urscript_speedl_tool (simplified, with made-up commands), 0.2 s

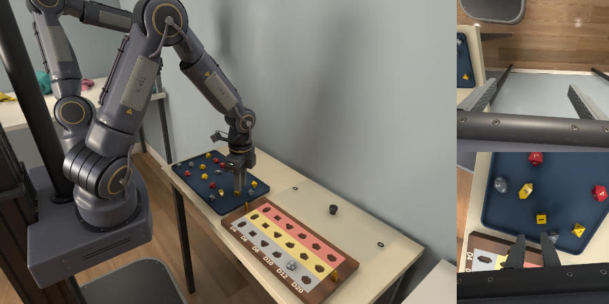R 25 518 704, 0 100 -1, 49 1 87, 23. L -313 324 1130, 0 100 0, -53 0 85, 110. Base. Camera 1363, -1 49 87, 100 2 0

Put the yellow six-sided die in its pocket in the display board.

right: speedl(in_tool([0.073, 0.057, 0.035, -0.04, -0.01, 0.11]), a=5)
right: rq_move(203)
left: speedl(in_tool([0.000, 0.002, 0.001, 0.00, 0.00, 0.00]), a=5)
left: rq_move(0)
set_base([0.000, 0.000, 0.00])
